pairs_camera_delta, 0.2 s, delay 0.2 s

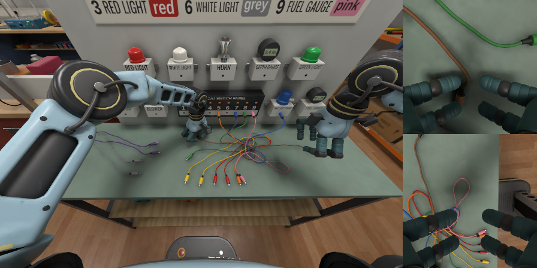R 319 38 406, 0 67 74, -8 74 -67, 26, tips 19 -21 109, 19 21 109, -19 21 109, -19 -21 109. L -20 20 637, 0 67 74, -81 44 -39, 19, tips 19 17 109, 19 -17 109, -19 -17 109, -19 18 109. Base. Head 0 48. Camera 503, 0 -67 -75

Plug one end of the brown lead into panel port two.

R: position x=+0 y=+0 z=+0 grip=-1 thumb thumb_x=+0 thumb_y=+0 thumb_z=+0 index index_x=+0 index_y=+0 index_z=+0 middle middle_x=+0 middle_y=+0 middle_z=+1 ring ring_x=+0 ring_y=+0 ring_z=+0 | L: position x=+5 y=-2 z=+13 rotation rx=+0.6 ry=+7.0 rz=+8.3 grip=+1 thumb thumb_x=+0 thumb_y=+0 thumb_z=+0 index index_x=+0 index_y=+0 index_z=+0 middle middle_x=+0 middle_y=-1 middle_z=+0 ring ring_x=+0 ring_y=+0 ring_z=+0 | base forward=+0 left=+0 turn_left=+0.0 | head pan=-0.1 tilt=-0.1
